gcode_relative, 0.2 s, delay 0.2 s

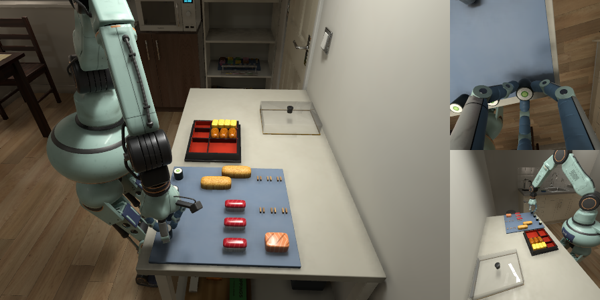R 263 -413 53, 0 0 -100, -71 -71 0, 24, tips 0 -20 146, 17 10 146, -18 10 146. Base. Camera 424 -834 641, -2 79 -62, 100 3 0

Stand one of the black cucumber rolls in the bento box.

G91 G1 X17.4 Y30.0 Z0.3 A0.0 B0.0 C0.0 S9.5
